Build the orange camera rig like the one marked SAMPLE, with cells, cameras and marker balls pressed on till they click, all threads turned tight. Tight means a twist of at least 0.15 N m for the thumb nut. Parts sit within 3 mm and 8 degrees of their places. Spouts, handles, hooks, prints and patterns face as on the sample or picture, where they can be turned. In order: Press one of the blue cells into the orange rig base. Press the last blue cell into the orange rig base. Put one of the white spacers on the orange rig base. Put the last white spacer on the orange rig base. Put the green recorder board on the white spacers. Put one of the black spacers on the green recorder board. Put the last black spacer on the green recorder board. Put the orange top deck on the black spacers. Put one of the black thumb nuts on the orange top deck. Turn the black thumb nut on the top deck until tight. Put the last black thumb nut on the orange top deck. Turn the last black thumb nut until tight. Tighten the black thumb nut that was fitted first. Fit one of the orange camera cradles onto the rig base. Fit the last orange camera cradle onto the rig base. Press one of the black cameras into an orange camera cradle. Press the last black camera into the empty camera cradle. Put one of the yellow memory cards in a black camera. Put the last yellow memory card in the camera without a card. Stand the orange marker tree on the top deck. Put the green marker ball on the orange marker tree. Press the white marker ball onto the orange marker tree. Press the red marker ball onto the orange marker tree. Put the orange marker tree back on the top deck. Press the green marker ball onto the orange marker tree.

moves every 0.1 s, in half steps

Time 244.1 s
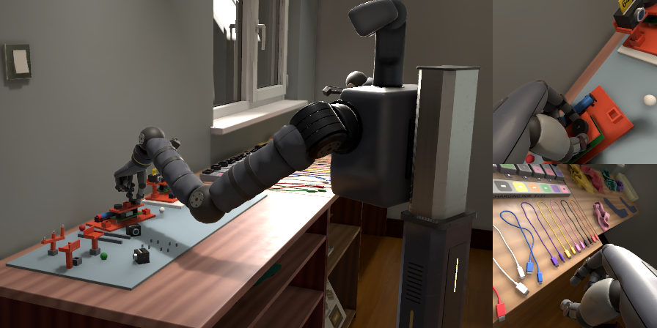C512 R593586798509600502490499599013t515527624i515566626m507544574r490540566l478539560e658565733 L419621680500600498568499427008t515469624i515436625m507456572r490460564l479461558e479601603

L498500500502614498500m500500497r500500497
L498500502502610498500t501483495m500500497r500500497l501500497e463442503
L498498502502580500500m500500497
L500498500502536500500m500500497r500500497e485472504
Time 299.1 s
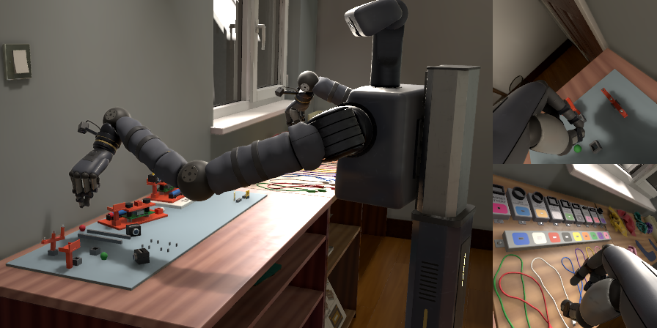C512 R540586789508600504463499593013t515527624i515566626m507544574r490540566l478539560e623565745 L401604607496600501546501589000t514459623i518448626m506456567r490458559l479460554e475582585

Lm500500501r500500501 B500500544
R504502501 B500500528
L502500502 B500500512
R506502503 L501498506
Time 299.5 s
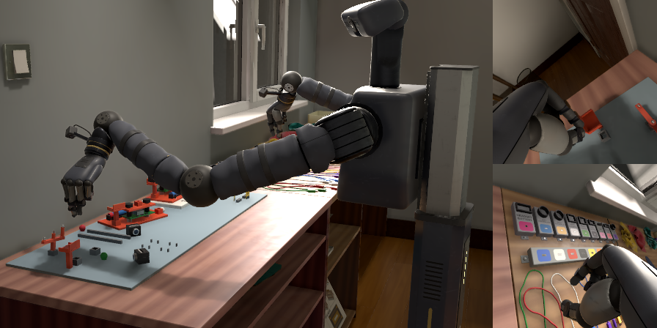C512 R528586785508600505456499590013t515527624i515566626m507544574r490540566l478539560e610565747 L402604593496600501540500592000t514459623i518448626m506456568r490458560l478460554e478582574

hold
R502500502
hold
hold
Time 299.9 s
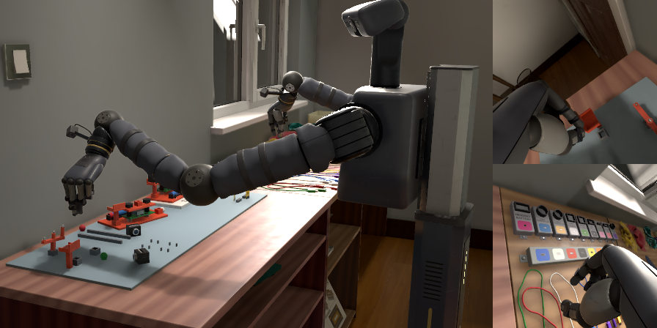C512 R528586785507600505456499590013t515527624i515566626m507544574r490540566l478539560e611565747 L402604594496600501540501592000t514459623i518448626m506456568r490458560l478460554e477582575

hold
hold
Lt500500499i500499501m500500502
Lt500513502i500485503m499501514r500500501
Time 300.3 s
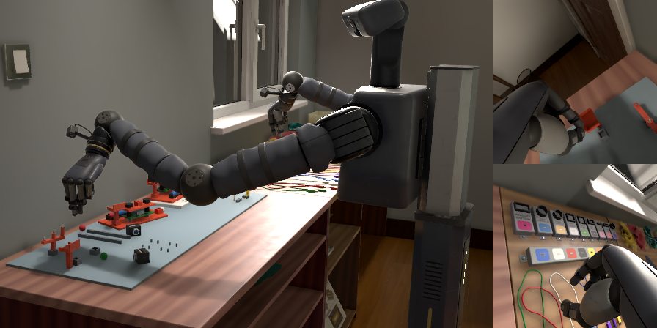C512 R529586785507600505456499590013t515527624i515566626m507544574r490540566l478539560e611565747 L402604594496600501540501592000t514460623i518446626m506456569r490458560l478460554e477582575

Lt499530503i502465502m498488539r500500502l501500501
Lt500543502i504454499m499459553r500502503l501501502
Lt501542497i505466497m500445541r500502504l501502503
Lt501527496i505478496m502453519l500502503
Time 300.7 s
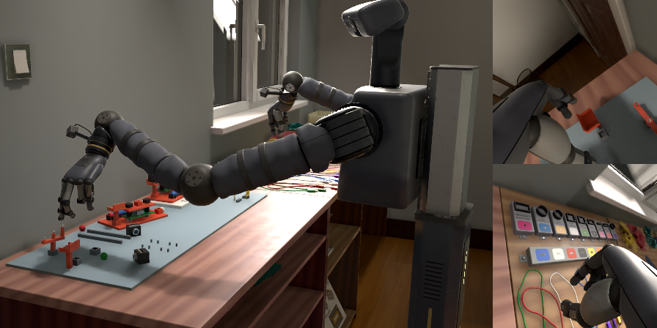C512 R529586785507600505456499590013t515527624i515566626m507544574r490540566l478539560e611565747 L402604594496600501540501592082t514505625i522401626m505414625r490460564l479461557e477582575

Lt501514497i503490497r500500502l500500502
Lm501486500r500500502
Ll500499501
Lr500500501l500500501
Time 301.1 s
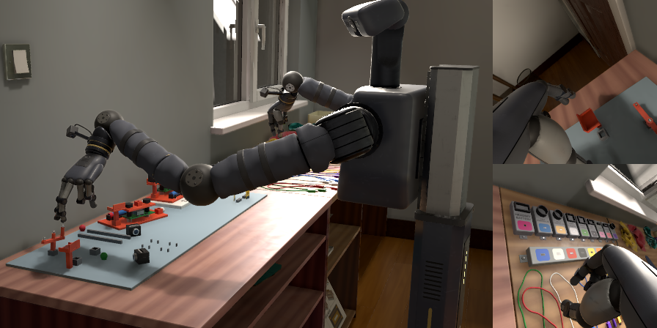C512 R528586785507600505456499590013t515527624i515566626m507544574r490540566l478539560e611565747 L402604594496600501540501592096t515513623i524394624m507394626r490460566l479461559e477582575

Lt500499500i500501500
hold
L500500498500504500500t500487502i500511502m500508500
L501502496500514500500t500482502i500516502m500512500
L501506492498528500500t500484501i500515501m500511500
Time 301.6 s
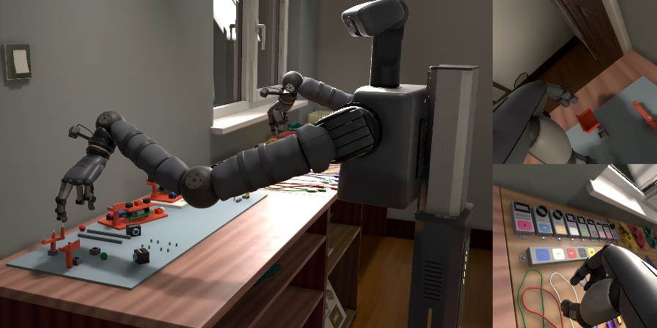C512 R528586785507600505456499590013t515527624i515566626m507544574r490540566l478539560e611565747 L402604593497600501546501589080t515499625i524407626m507403626r490460566l479461559e478583573

L502508488498544500500t500488500i500510500m500511500
L502512486498558500500t500488500i500509500m500512500
L500514482498568502500t500485500i500510500m500512500
L503514480496572501500t500487500i500510500m500512500
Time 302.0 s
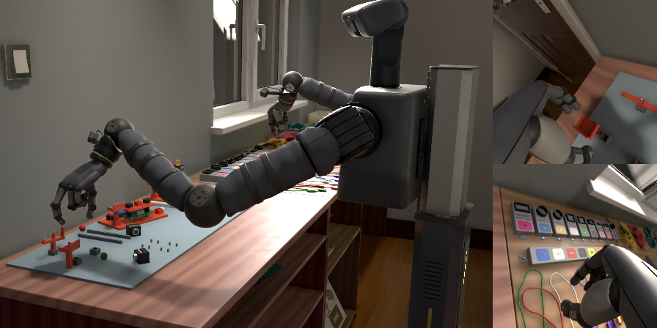C512 R528586785507600505456499590013t515527624i515566626m507544574r490540566l478539560e611565747 L402607590496600500580503560051t515484625i524419626m506416626r490460566l479461559e481590560

L503514480496574501500t500490500i500511500m500512500
L503514480498574502500t500491500i500513500m500512500e527512413
L503514480500574502500t500491500i500513500m500513500e527504415
L501514480499572504500t500491500i500507500m500513500e528498423
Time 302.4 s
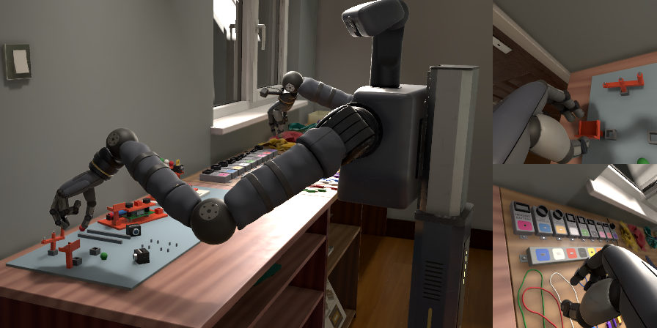C512 R528586785507600505456499590013t515527624i515566626m507544574r490540566l478539560e611565747 L402610586495600500599505510024t515472625i524434626m506432626r490460566l479461559e486593542

L500518482499568504500t500496500i500507500m500506500
L502520484500558502500i500502499m500502499
L502522488500544502500t500494498i499506498m500503498r500499499
L499518492500528502500t500498500i500501500m500502500r500499500
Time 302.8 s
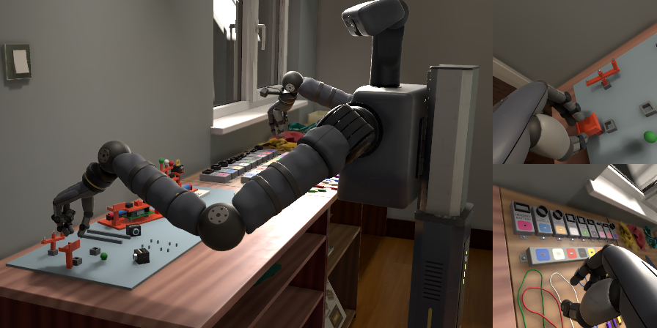C512 R528586785507600505456499590013t515527624i515566626m507544574r490540566l478539560e611564747 L402614583493600501596507472013t515467624i523440625m506438624r490460566l479461559e491592532

Lt500495499i500503500m500503500r500500499
Lt501490497i499506499m499505499r500500497l500499498
Lt500501500i500499500m500501500r499500500l501500500
Lm500499500r500500501l500500501
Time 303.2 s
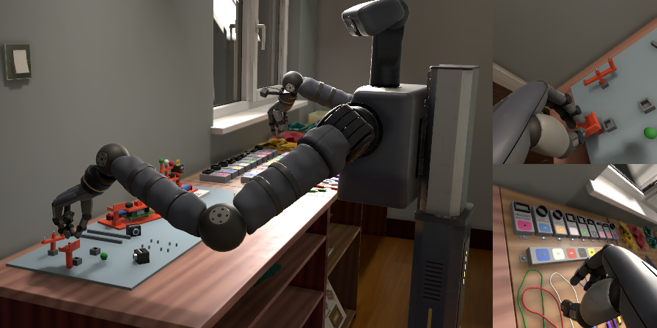C512 R529586785507600505456499590013t515527624i515566626m507544574r490540566l478539560e611564747 L402614583493600502595507469006t516462623i523442625m506441624r490460565l479461559e492592531

L500502500t499507502i501496501m500497501r500500502
L500504500500502500500
L502510500
L502516498500502500500
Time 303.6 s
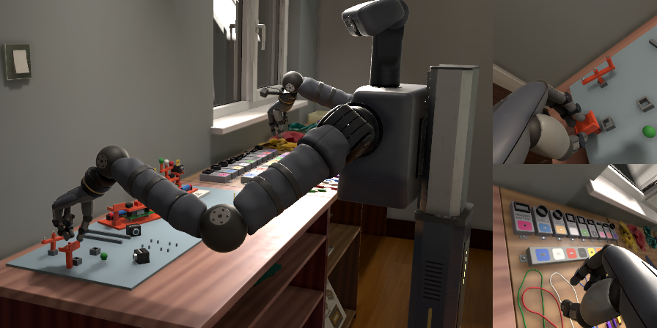C512 R528586785507600505456499590013t515527624i515566626m507544574r490540566l478539560e611564747 L402616583493600502595507468014t515467624i524439625m506439625r490460566l478461560e492593531

L500518500502502500500
L498518500
L500516500500502498500
hold
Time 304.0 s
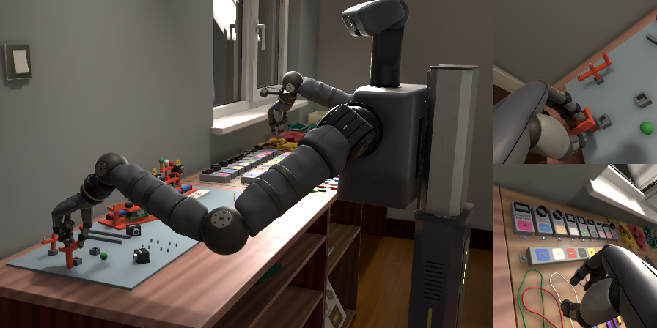C512 R528586785507600505456499590013t515527624i515566626m507544574r490540566l478539560e611564747 L402620583494600502594507467014t515467624i524439625m506439625r490460566l478461560e493594530

L500502500500500500500
hold
hold
Lt500495500i500505500m500505500
hold
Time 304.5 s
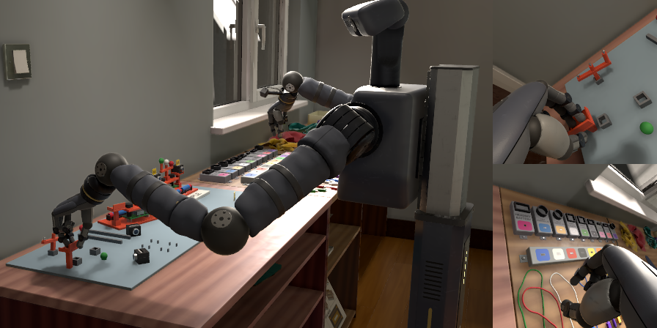C512 R528586785507600505456499590013t515527624i515566626m507544574r490540566l478539560e611564747 L402620583493600502594507467010t515465624i524441626m506441625r490460566l478461560e493594531

Lt500495500i500506500m500505500
Lt500495500i500506500m500505500
Lt500496500i500506500m500505500
Lm500505500
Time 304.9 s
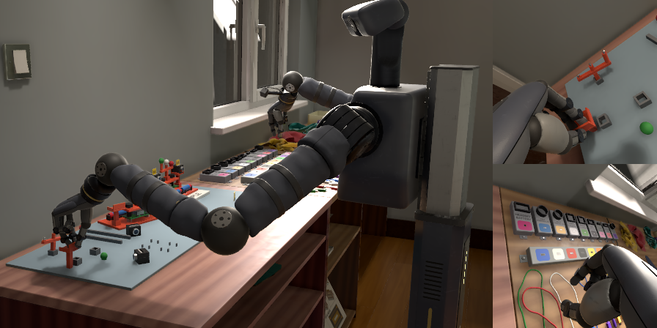C512 R529586785507600505456499590013t515527624i515566626m507544574r490540566l478539560e611564747 L402620583493600502594507467001t515462625i524447626m506446626r490460566l478461560e493594531

Lt501492497i499504498m500502498l501500499
Lt502483493i498507496m500505496r500500497l501500497
L500500500t503475489i497510495m499509494
Lt503478490r500500497
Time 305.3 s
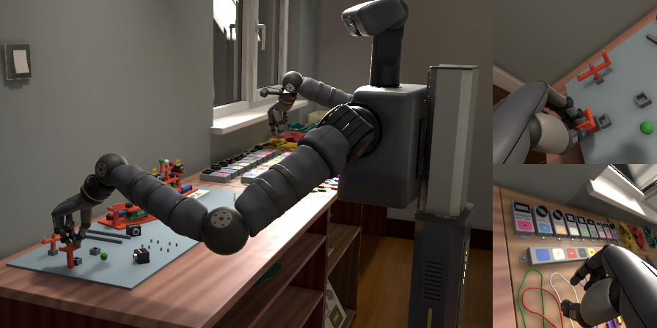C512 R528586785507600505456499590013t515527624i515566626m507544574r490540566l478539560e611564747 L402620583493600502594507467000t515459624i524447625m506446625r490460563l479461557e493594531

Lt503479491i496511495m499511494r500500497l501500497
Li496512495r500500497
Lr500500497
Lm500510495r500500497l500500498
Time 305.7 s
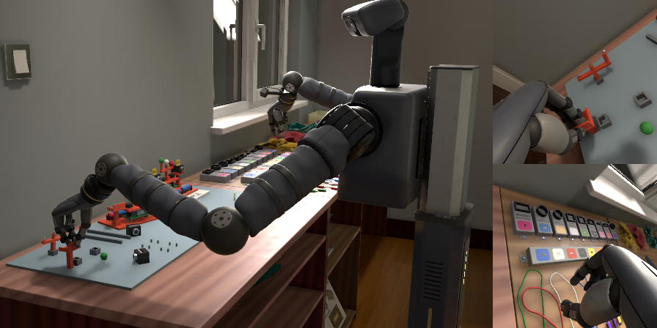C512 R528586785507600505456499590013t515527624i515566626m507544574r490540566l478539560e611564747 L402620583493600502594507467000t515459624i523447626m506446625r490460560l479461555e493594531

hold
L500494500
L502484500r500499498l500499498
L503470508
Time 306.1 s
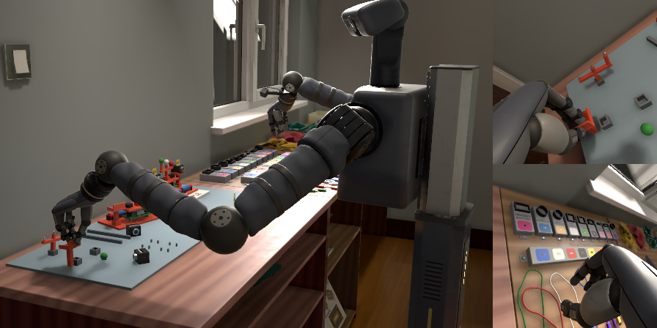C512 R528586785507600505456499590013t515527624i515566626m507544574r490540566l478539560e611564747 L403617583493600502594507467000t515459624i523447626m507446625r491460558l479460552e493593530

L509454525500502500500
L518444551500504500500r499499499l500499499
L526440578500506500500
L533442599502508500500
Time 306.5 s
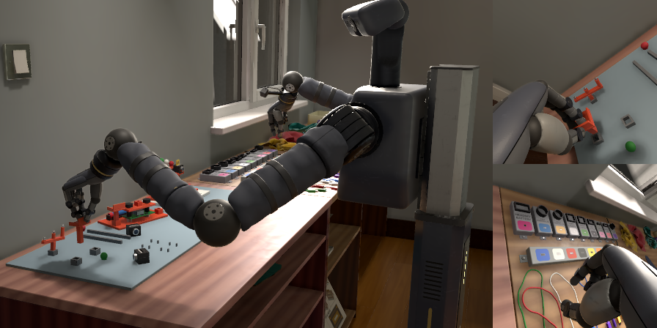C512 R528586785507600505456499590013t515527624i515566626m507544574r490540566l478539560e611564747 L407606596493600503593507464000t515459624i523447626m507446625r490459557l478459551e489592535

L536444612502510500500r500498499l500499500
L539448616502510500500
L539448618502510500500
L541450618502510500500
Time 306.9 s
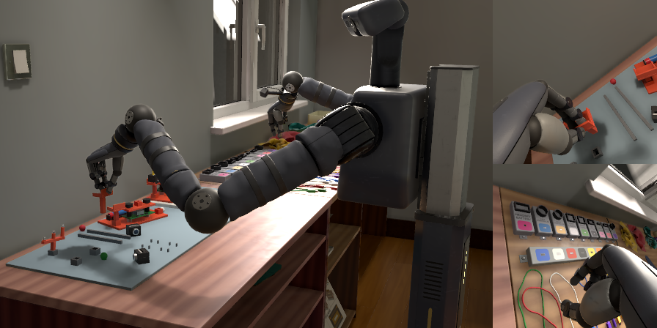C512 R528586785507600505456499590013t515527624i515566626m507544574r490540566l478539560e611564747 L414596617493600505591508458000t515459624i523447626m507446625r490457556l478458551e483590550

L541458620502510500500
L541472620502510500500
L541490622502510500500
L541508622502510500500
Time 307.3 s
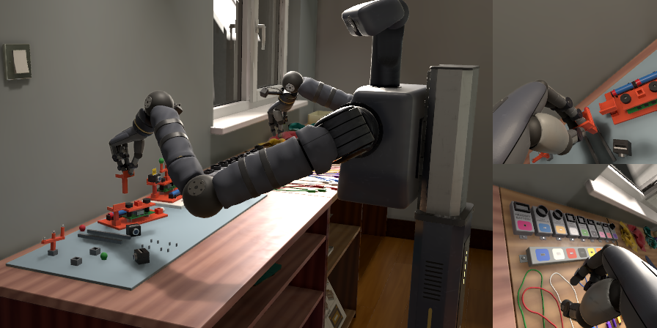C512 R528586785507600505456499590013t515527624i515566626m507544574r490540566l478539560e611564747 L424590646494600506587509451000t515459624i523447626m507446625r490457556l478458551e479587569

L540520624502512500500
L542524625502512500500
L542526626502510502500e515494583
L541530620502510502500e518492577
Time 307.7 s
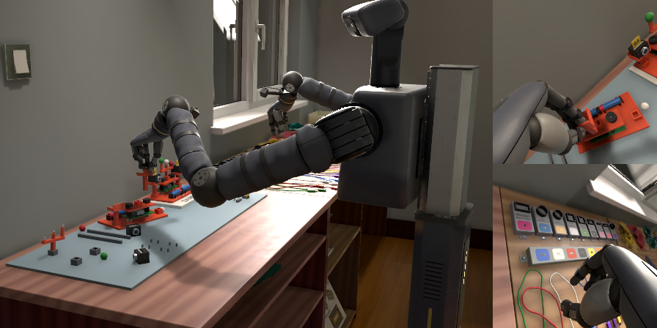C512 R528586785507600505456499590013t515527624i515566626m507544574r490540566l478539560e611564747 L433595673494600507582509444000t515459624i523447626m507446625r490457556l478458551e482587587

L535534605502508500500
L528544580502506500500
L518554551502504500500
L509560525502502500500
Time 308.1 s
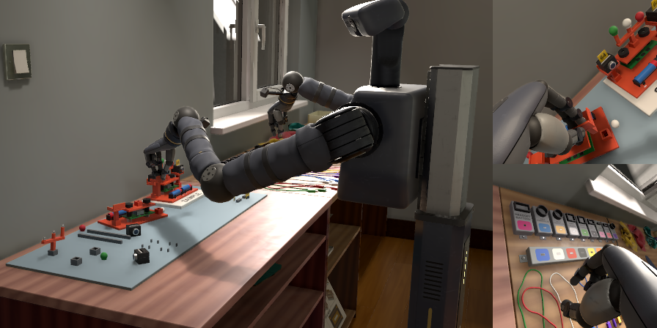C512 R529586785507600505456499590013t515527624i515566626m507544574r490540566l478539560e611564747 L438605689494599508580510441000t515459624i523447626m507446625r490457556l478458551e487587599

L503556510
L502542502i498511495m498511494
hold
L500504498
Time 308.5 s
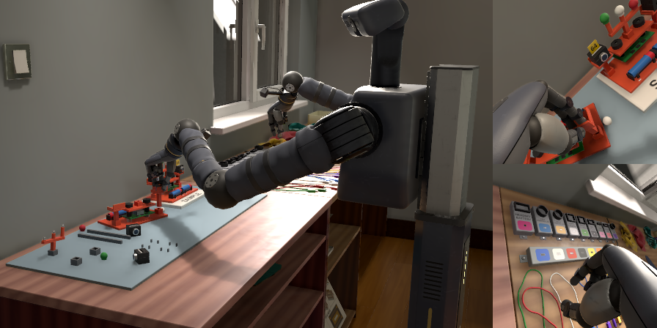C512 R528586785507600505456499590013t515527624i515566626m507544574r490540566l478539560e611564747 L438612690494599509580510441000t515459624i524447625m506446625r490457556l478458551e489591599

hold
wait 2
L498502500500500502500
L498504500
L500508498
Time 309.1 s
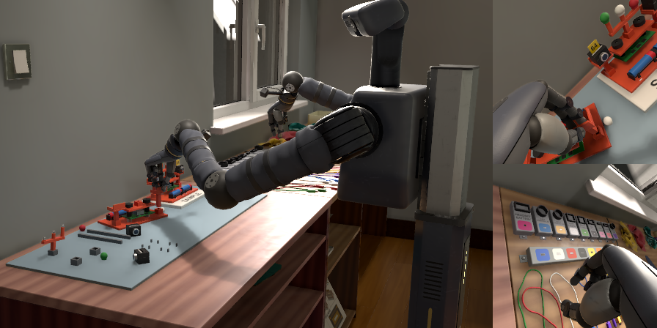C512 R529586785507600505456499590013t515527624i515566626m507544574r490540566l478539560e611564747 L438613690493599509580511441000t515459624i524447625m505446625r490457556l478458551e489591599

L500510498
L500512500
L500512500
L500512500
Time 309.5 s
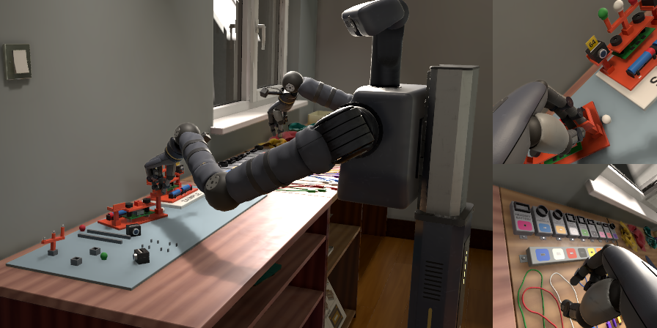C512 R529586785507600505456499590013t515527624i515566626m507544574r490540566l478539560e611564747 L438615689493599509580511441000t515459624i524447625m505446625r490457556l478458551e489592598

L500514500
L500516500i497511496m500510495
L500516500
L498518500
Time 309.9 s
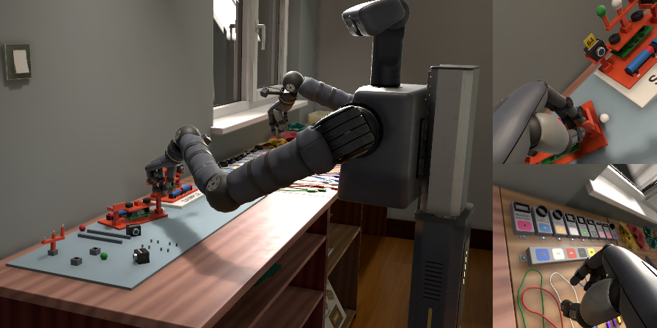C512 R529586785507600505456499590013t515527624i515566626m507544574r490540566l478539560e611564747 L438617689493599509580511441000t515459624i524447626m506446624r490457556l478458551e490593598

L498518500
hold
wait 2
L500504500t502488496i499506498m499506498
L500500500500500500500t500499500i500501500m500501500
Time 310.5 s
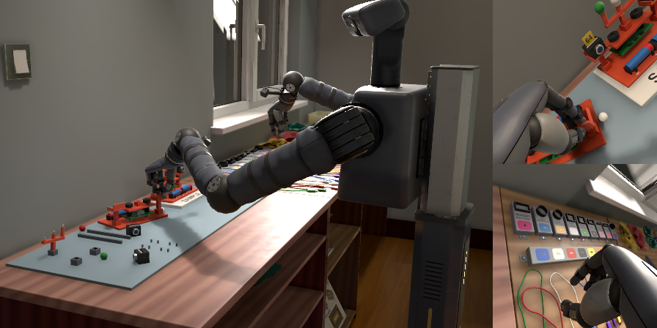C512 R529586785507600505456499590013t515527624i515566626m507544574r490540566l478539560e611564747 L438618689493599509580511441000t515459624i524447626m506446624r490457556l478458551e490593598

L500498500t500501500i500499500m500499500
Lt500502500i500497500m500497500
Lt500503499i500496499m500496499
Lt500507500i500490500m500493500r500501502l500501501
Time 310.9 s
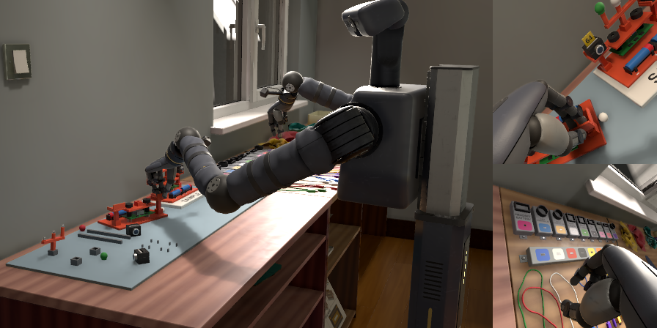C512 R529586785507600505456499590013t515527624i515566626m507544574r490540566l478539560e611565747 L438618689493599509580511441004t515462624i524445626m506443625r490457556l478458551e490594598

L500490498t500516500i499484500m500485500r500502504l501502503
L501478494t500518501i499481500m500483501r500503505l501502506
L499464478498502500500r500501506
L500460456498506500500i500494500
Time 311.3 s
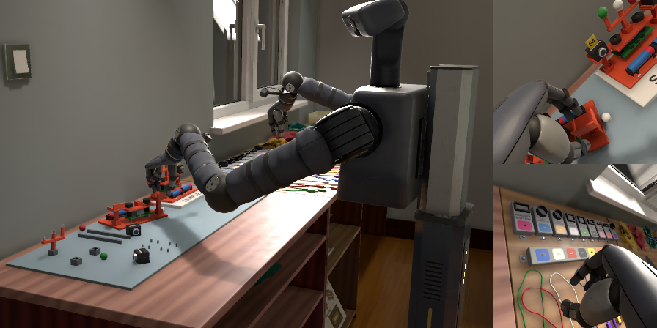C512 R529586785507600505456499590013t515527624i515566626m507544574r490540566l478539560e611564747 L438614688493599508580511440039t514480625i523425626m506426625r490460561l479460556e489593597

L500466421496510499500m500498500r500500504l500500502
L500480391494514499500r500500502l500500502e476514404
L500488373494516499500r500500502e480514387
L501492365492518499500
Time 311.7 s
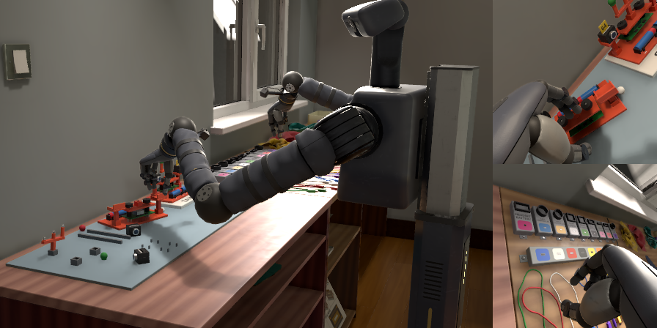C512 R528586785507600505456499590013t515527624i515566626m507544574r490540566l478539560e611565747 L438609667493600506574509433043t514482625i523424626m506424625r490459565l478460559e485595578

L502498363492518501500
L502506363492518501500
L501518365492518499500
L501530367492518499500
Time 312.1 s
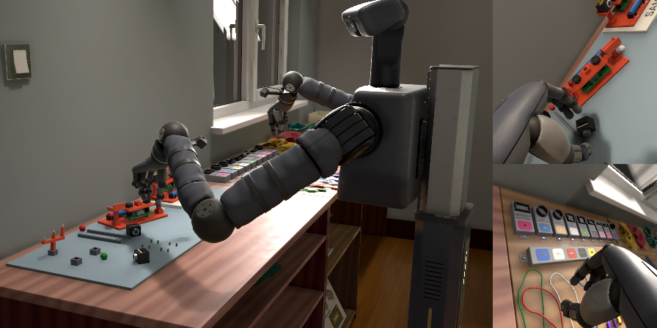C512 R528586785507600505456499590013t515527624i515566626m507544574r490540566l478539560e611565747 L439609642492600502566506425043t514482625i523424626m506424625r490459566l479460559e486597552

L501538367492518499500
L503542371492518501500
L502542377494516501500
L503544387494514501500
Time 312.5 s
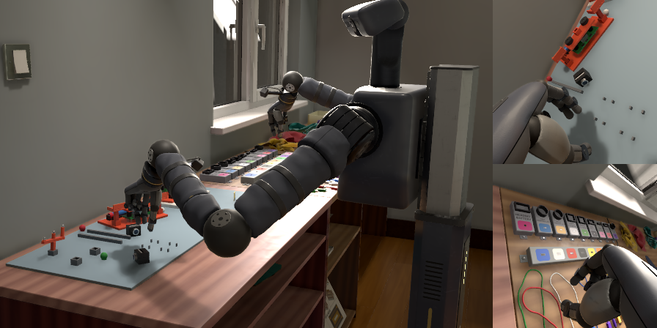C512 R528586785507600505456499590013t515527624i515566626m507544574r490540566l478539560e611565747 L439618610491600497554502416043t514482625i523424626m506424625r490459566l479460559e495594527

L501540411496512501500
L500534439496508499500
L500520468
hold
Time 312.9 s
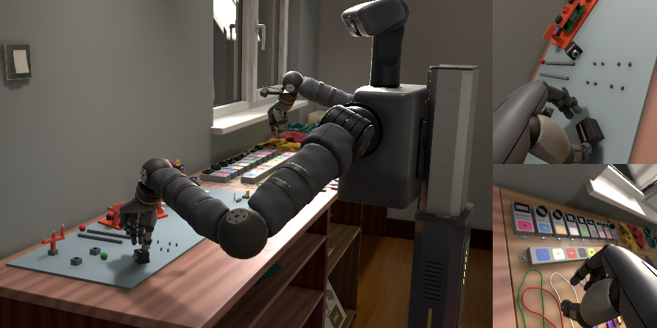C512 R529586785507600505456499590013t515527624i515566626m507544574r490540566l478539560e611565747 L439625597491599495549500413043t514482625i523424626m506424625r490459566l479460559e502590515

hold
hold
hold
L500504500
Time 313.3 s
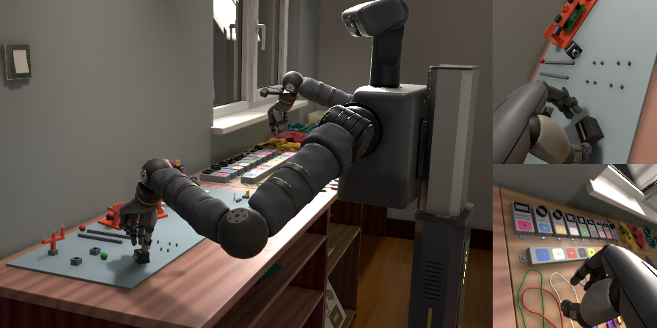C512 R529586785507600505456499590013t515527624i515566626m507544574r490540566l478539560e611565747 L439625596491599495549500413043t514482625i523424626m506424625r490459566l479460559e502590515

L500508500
L500514500
L500518500
L500520500
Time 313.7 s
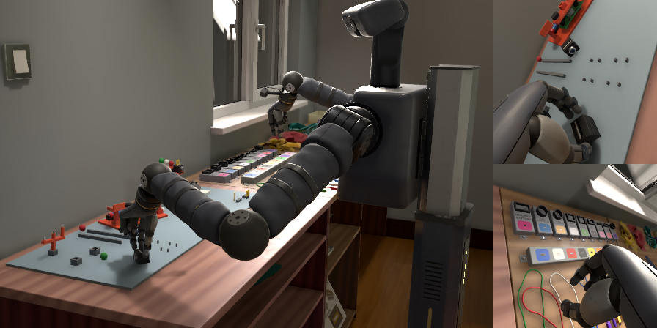C512 R528586785507600505456499590013t515527624i515566626m507544574r490540566l478539560e611565747 L439628596491599495549500413043t514482625i523424626m506424625r490459566l479460559e502591515

L500518500
L500510500
L500504500
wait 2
Lt501494500i500506500m500505500
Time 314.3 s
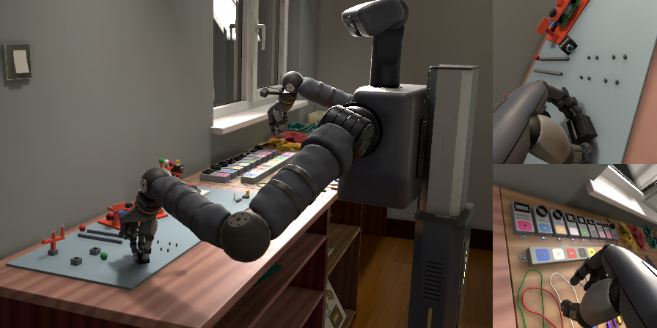C512 R528586785507600505456499590013t515527624i515566626m507544574r490540566l478539560e611565747 L439630596491599495549500413043t514482625i523424626m506424625r490459566l479460559e503592515

hold
Lt500494500i500506500m500505500
Lt500494500i500506500m500505500
Lt500498500i500506500m500505500
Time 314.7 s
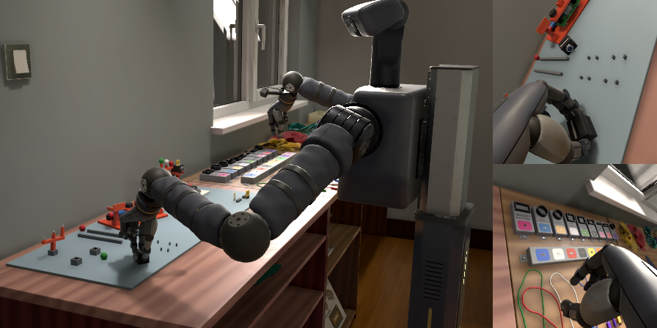C512 R528586785507600505456499590013t515527624i515566626m507544574r490540566l478539560e611565747 L439630596491599495549500413032t515477625i524430626m506430626r490459566l479460559e503592515

Lt500498499i500502499m500501499
Lt501486496i499506498m500505498r500500499
Lt503473492i499511496m499509496r500500497l500500498
Lt504466488i498516495m499514495l501500497
